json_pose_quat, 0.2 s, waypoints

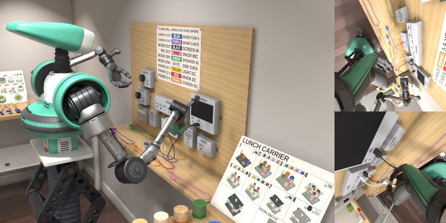R 482 -67 249, 12 98 -18, 42 -22 -88, 2, tips 19 34 106, 20 56 109, 7 45 62, -10 43 55, -22 42 51. L 406 253 408, 35 -91 -21, -10 -25 96, 20, tips 15 -29 124, 21 -64 125, 4 -65 125, -12 -65 122, -28 -67 109. Base. Camera -330 -1337 737, 50 82 -28, 85 -52 1
{"right": {"position": [0.482, -0.067, 0.249], "rotation": [0.612, -0.759, -0.126, -0.183], "gripper": 0.002, "thumb": [0.019, 0.034, 0.106], "index": [0.020, 0.056, 0.109], "middle": [0.007, 0.045, 0.062], "ring": [-0.010, 0.043, 0.055], "little": [-0.022, 0.042, 0.051]}, "left": {"position": [0.406, 0.253, 0.408], "rotation": [0.606, 0.773, 0.072, 0.172], "gripper": 0.020, "thumb": [0.015, -0.029, 0.124], "index": [0.021, -0.064, 0.125], "middle": [0.004, -0.065, 0.125], "ring": [-0.012, -0.065, 0.122], "little": [-0.028, -0.067, 0.109]}, "base": [0.000, 0.000, 0.000]}

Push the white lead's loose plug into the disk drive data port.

{"right": {"position": [0.493, -0.089, 0.223], "rotation": [0.643, -0.737, -0.053, -0.203], "gripper": 0.000, "thumb": [0.021, 0.045, 0.100], "index": [0.021, 0.045, 0.102]}, "left": {"position": [0.406, 0.254, 0.408]}}
